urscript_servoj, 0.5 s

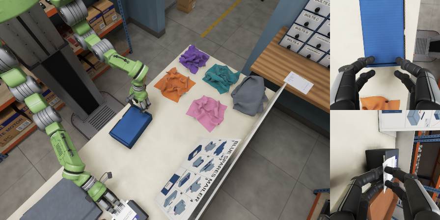R joints 14 21 30 47 29 -46 -8, 806 -324 885, 87 -2 -50, 50 0 87, 0, tips 19 -7 146, 18 6 146, -18 6 146, -18 -7 146. L joints -5 2 82 27 68 -142 67, 557 103 929, 1 -21 -98, -100 -3 0, 46, tips 18 31 147, 18 -31 147, -18 -31 147, -18 31 146. Torso joints 656. Base. Camera 980 -160 1806, -30 34 -89, 78 63 -2
servoj([0.2361, 0.3612, 0.5321, 0.8136, 0.5068, -0.8020, -0.1412]) # right
rq_move(255) # right
set_thumb([0.019, -0.007, 0.146]) # right
set_index([0.018, 0.006, 0.146]) # right
set_middle([-0.018, 0.006, 0.146]) # right
set_ring([-0.018, -0.007, 0.146]) # right
servoj([-0.0900, 0.0415, 1.4398, 0.4762, 1.1903, -2.4806, 1.1691]) # left
rq_move(162) # left
set_thumb([0.018, 0.031, 0.147]) # left
set_index([0.018, -0.031, 0.147]) # left
set_middle([-0.018, -0.031, 0.147]) # left
set_ring([-0.018, 0.031, 0.146]) # left
set_torso([0.656])
set_base([0.000, 0.000, 0.0000])

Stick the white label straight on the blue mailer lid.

servoj([0.2343, 0.3624, 0.6297, 0.8412, 0.5092, -0.9491, -0.0451]) # right
set_thumb([0.019, -0.003, 0.143]) # right
set_index([0.018, -0.003, 0.142]) # right
set_middle([-0.018, -0.004, 0.142]) # right
set_ring([-0.018, 0.003, 0.142]) # right
rq_move(163) # left
set_index([0.018, -0.031, 0.146]) # left
set_middle([-0.018, -0.032, 0.146]) # left
set_base([0.000, 0.000, -0.0003])
